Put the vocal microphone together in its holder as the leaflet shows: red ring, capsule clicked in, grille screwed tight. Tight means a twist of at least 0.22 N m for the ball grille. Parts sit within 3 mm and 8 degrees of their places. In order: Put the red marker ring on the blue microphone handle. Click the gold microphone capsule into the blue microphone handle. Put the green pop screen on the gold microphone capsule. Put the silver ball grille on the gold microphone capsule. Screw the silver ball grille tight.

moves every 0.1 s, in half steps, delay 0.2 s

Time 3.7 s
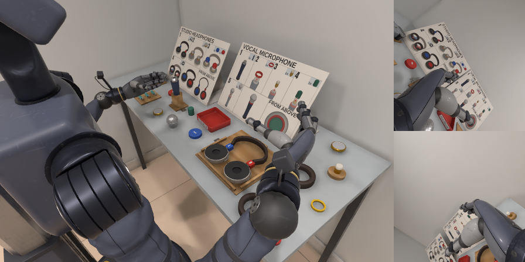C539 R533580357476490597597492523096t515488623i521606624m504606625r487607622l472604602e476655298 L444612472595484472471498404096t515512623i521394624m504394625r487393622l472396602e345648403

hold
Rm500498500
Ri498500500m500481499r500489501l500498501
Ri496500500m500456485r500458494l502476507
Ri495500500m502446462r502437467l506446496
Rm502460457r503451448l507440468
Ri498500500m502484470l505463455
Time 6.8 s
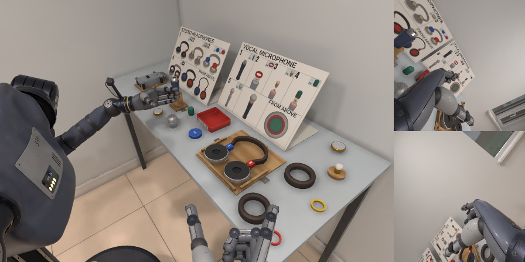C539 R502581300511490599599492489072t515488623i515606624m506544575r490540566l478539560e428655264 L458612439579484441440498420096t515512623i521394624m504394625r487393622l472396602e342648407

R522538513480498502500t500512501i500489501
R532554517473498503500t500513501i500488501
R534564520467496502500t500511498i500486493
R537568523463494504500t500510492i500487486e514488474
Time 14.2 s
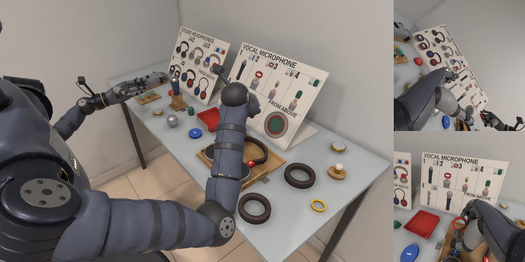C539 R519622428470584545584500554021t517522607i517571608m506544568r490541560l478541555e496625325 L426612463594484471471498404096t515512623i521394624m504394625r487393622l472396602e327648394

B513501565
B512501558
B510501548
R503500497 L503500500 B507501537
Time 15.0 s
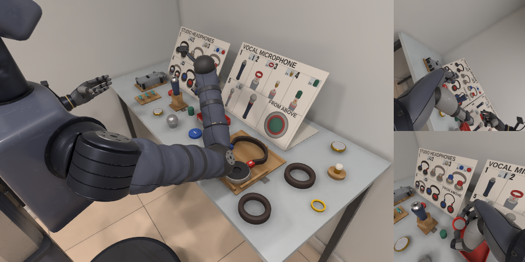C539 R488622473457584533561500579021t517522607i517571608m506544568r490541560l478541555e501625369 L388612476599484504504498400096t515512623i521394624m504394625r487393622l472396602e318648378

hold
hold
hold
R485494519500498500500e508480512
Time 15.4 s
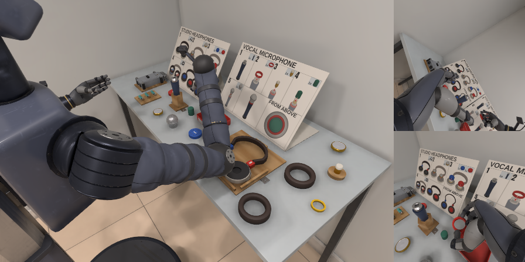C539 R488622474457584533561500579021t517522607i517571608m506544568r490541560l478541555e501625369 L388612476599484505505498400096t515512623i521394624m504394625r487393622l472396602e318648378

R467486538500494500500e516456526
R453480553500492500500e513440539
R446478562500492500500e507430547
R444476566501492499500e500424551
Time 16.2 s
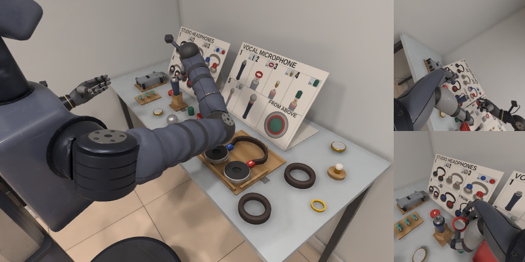C539 R472617491455584530555500583021t517522607i517571608m506544568r490541560l478541555e502605383 L388612476599484505505498400096t515512623i521394624m504394625r487393622l472396602e318648378

Rt500501499i501497499
R500500500m500500501r500500501l501500501
Ri500497499
Rm500500502r500499502
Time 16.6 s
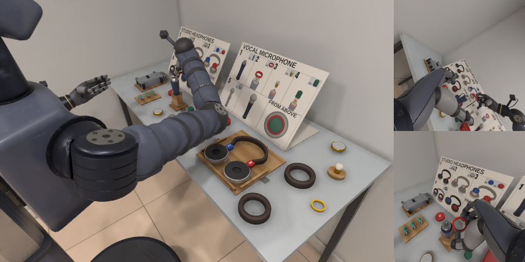C539 R468615496454584529554500584021t516522607i517571607m506544566r490542558l478541553e498602387 L388612476599484505505498400096t515512623i521394624m504394625r487393622l472396602e318648378

hold
hold
R484510512
R468522524499498501500
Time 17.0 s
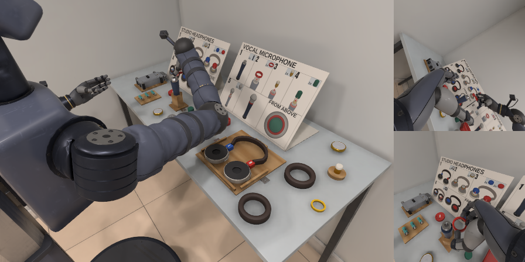C539 R468615496454584529554500584021t516522606i517571607m506544568r490541560l479541554e498602387 L388612476599484505505498400096t515512623i521394624m504394625r487393622l472396602e318648378

R459526529497498503500
R465524526497500503500
R479524516e487492512
R491524505e500494503
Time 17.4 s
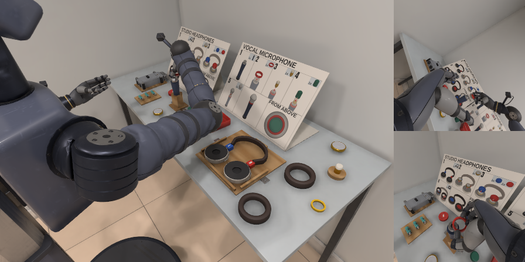C539 R462619500453584528553502585021t516522606i517571607m506544568r490541560l479541554e493602391 L388612476599484505505498400096t515512623i521394624m504394625r487393622l472396602e318648378

R500524500
R500526500
R500526500
R500522500
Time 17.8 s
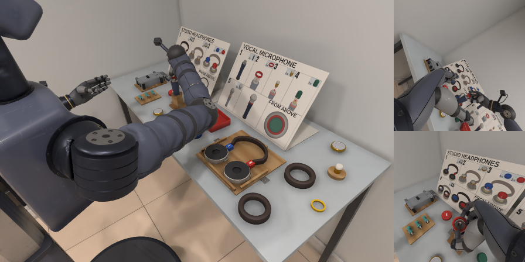C539 R459624502452584527553502585021t516522606i517571607m506544568r490541560l479541554e491601392 L388612476599484505505498400096t515512623i521394624m504394625r487393622l472396602e318647378

R501514499
hold
hold
hold
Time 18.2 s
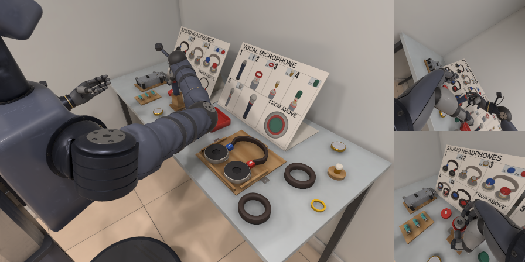C539 R459629502452584527553502585021t516522606i517571607m506544568r490541560l479541554e491604391 L388612476599484505505498400096t515512623i521394624m504394625r487393622l472396602e318647378

hold
Rt500501501i500498502l500500501
Rt502496509i499505511m500500501
Rt500487516i497520517m500500503r500500502l500500501
Rt496476515i497528513m500500505r500499503l500500502
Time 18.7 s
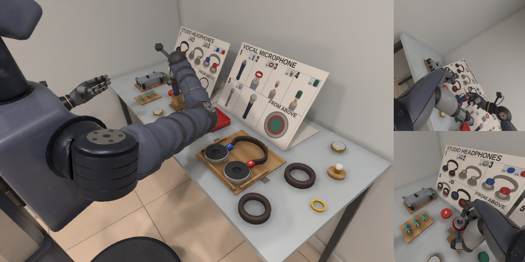C539 R459629502452584527553502585022t517521607i517572609m506544568r490541560l479540555e491604391 L388612476599484505505498400096t515512623i521394624m504394625r487393622l472396602e318647378

Rt498474508i500522505m500500505r500498503
Rt501481501r500499503l500500502
Rt501491499i502506499l500500502
Rt500496499m500500501
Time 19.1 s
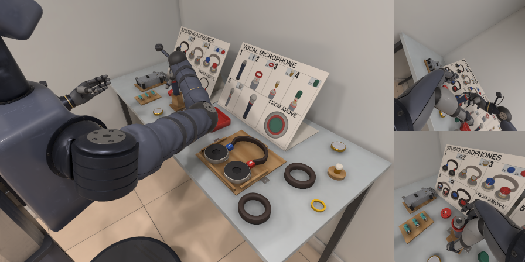C539 R459629502452584527553503585064t515494625i514601625m506544573r490540564l478540557e491604391 L388612476599484505505498400096t515512623i521394624m504394625r487393622l472396602e318647378

Rt499498499m500500501r500501501
R503488500t499510501i499493501l501499502
R509462495t499513501i499488501r500500501
R521440484500502500500t500515501i500488501
R536430468500508500500t500512500i500493499
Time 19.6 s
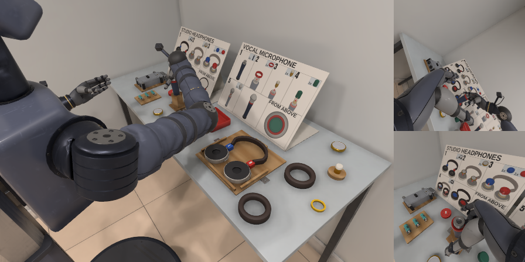C539 R460627502452584527553503585062t515494624i515599626m506544574r490540566l479540559e492602391 L388612476599484505505498400096t515512623i521394624m504394625r487393622l472396602e318647378

R548430454500514500500t500513500i500492499
R557436444503518500500t500513500i500491500e552492462
R560440438503520500500t500510500i500489500e552496456
R563442435501520501500t500503500i500490500e551492455
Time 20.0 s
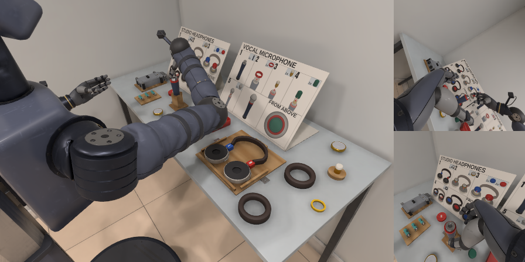C539 R467614496454584530558502581042t515509624i515588626m506544574r490540566l479539560e499598388 L388612476599484505505498400096t515512623i521394624m504394625r487393622l472396602e318647378

R564446434501522501500t500501500i500495500
R566458430500520500500t500502500i500497500
R571472426500518500500i500495499m500500499r500500499l500500499
R575486425500516500500t500501500i500499500m500499500r499500500
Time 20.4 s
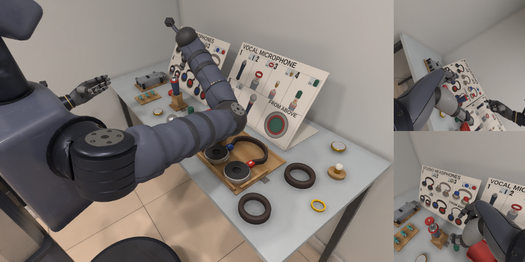C539 R481601482459582540571501571028t515517625i515576626m506544574r490540566l479539560e511597378 L388612476599484505505498400096t515512623i521394624m504394625r487393622l472396602e318648378

R576500423500516500500t500501500m500499500e541514426
R575508425501518501500m500500501e535518423
R572514425503522500500e531516421
R571518426503530500500r501500500e525516423
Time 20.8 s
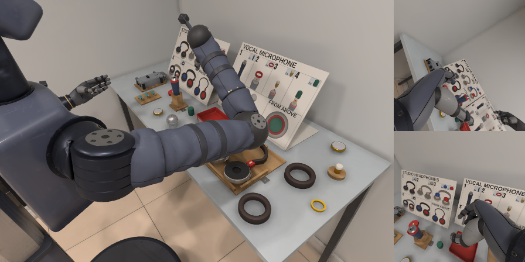C539 R497597466465582545579500561025t515519625i515574626m506543574r490540566l479539559e521597363 L388612476599484505505498400096t515512623i521394624m504394625r487393622l472396602e318648378

R571524426503534500500e520516426
R571526426503532500500
R569530427503530500500l500500501
R570532429503530500500
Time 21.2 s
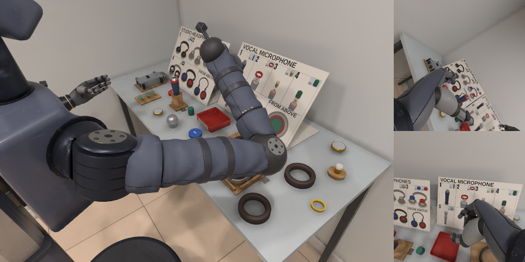C539 R514601450476581554591499542025t515519625i515575626m506543575r490540566l479539559e527601346 L388612476599484505505498400096t515512623i521394624m504394625r487393622l472396602e318648378

R569534430501530501500
R568536429500528500500
R568538429501526499500
R569538430503526500500
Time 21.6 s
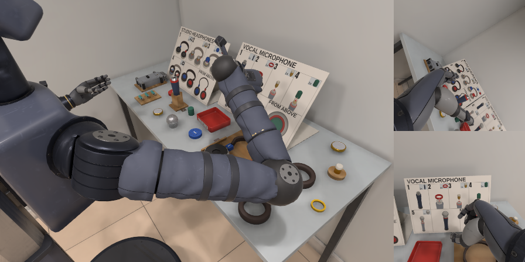C539 R530608434489579560598499520025t515519625i515575626m506543575r490540566l479539560e529602328 L388612476599484505505498400096t515512623i521394624m504394625r487393622l472396602e318648378

R567540431503526500500
R567540431503524500500
R567540431503524500500
R566542430500526500500
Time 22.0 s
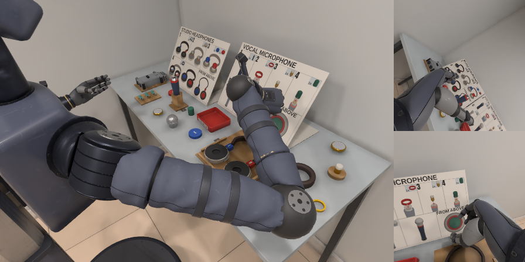C539 R545616419501578563600498500025t515519625i515575626m506543575r490540566l479539560e529601311 L388612476599484505505498400096t515512623i521394624m504394625r487393622l472396602e318648378

R566542430500526500500
R567540431503524500500
R567540431503524500500
R567540431503524500500
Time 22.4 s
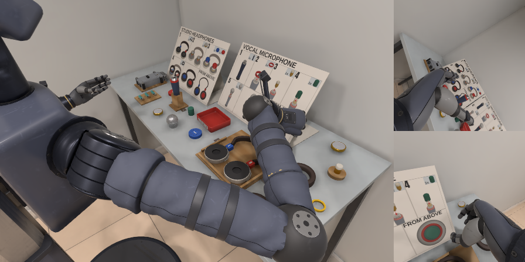C539 R561625404513577562598498482025t515519625i515575626m506543575r490540566l479539560e526597298 L388612476599484505505498400096t515512623i521394624m504394625r487393622l472396602e318648378

R567540431503524500500
R567542431503526500500
R564540434501524499500
R558534442500522500500
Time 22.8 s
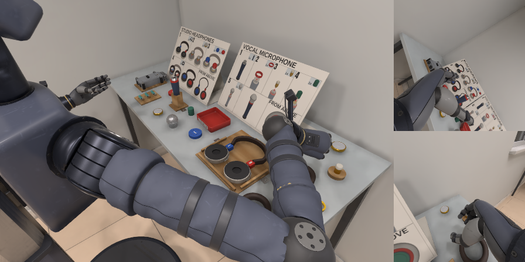C539 R576634388524576561593500464025t515519625i515575626m506543575r490540566l479539560e524592290 L388612476599484505505498400096t515512623i521394624m504394625r487393622l472396602e318648378

R548528452500518500500
R530520468501512499500
R515510484500506500500
hold
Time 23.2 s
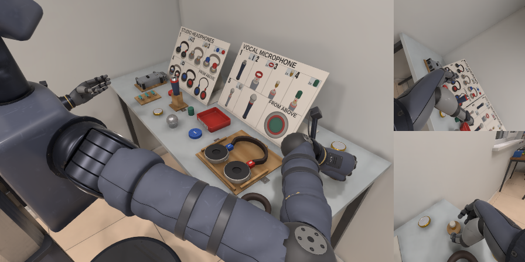C539 R590642376533575557586500450025t515519625i515575626m506543575r490540566l479539560e523591287 L388612476599484505505498400096t515512623i521394624m504394625r487393622l472396602e318648378

R500500500500502500500
hold
R500500500
hold
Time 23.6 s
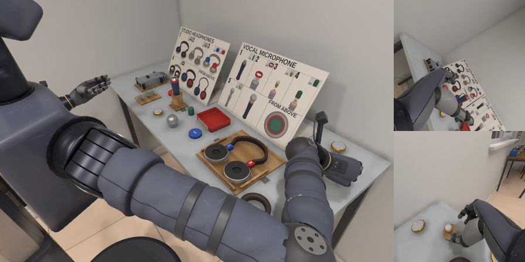C539 R592643373535575556585500447025t515519625i515575626m506543575r490540566l479539560e523591287 L388612476599484505505498400096t515512623i521394624m504394625r487393622l472396602e318648378

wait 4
R499498501
hold
hold
R507518510
R514534522
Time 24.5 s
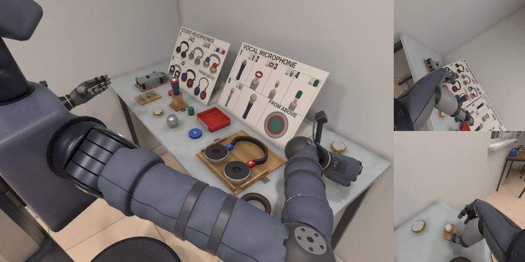C539 R592643374535575556585500447025t515519625i515575626m506543575r490540566l479539560e523591287 L388612476599484505505498400096t515512623i521394624m504394625r487393622l472396602e318648378

R517540528
R516536526
R512528522
R508518515
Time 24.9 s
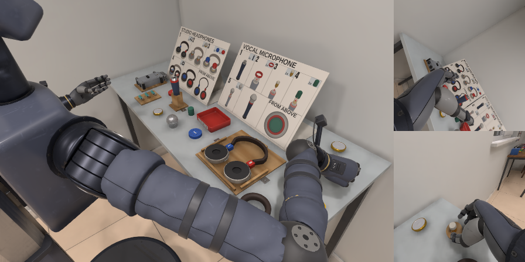C539 R595650378535575556585500447025t515519625i515575626m506543575r490540566l479539560e524597292 L388612476599484505505498400096t515512623i521394624m504394625r487393622l472396602e318648378

hold
hold
R500500500
hold
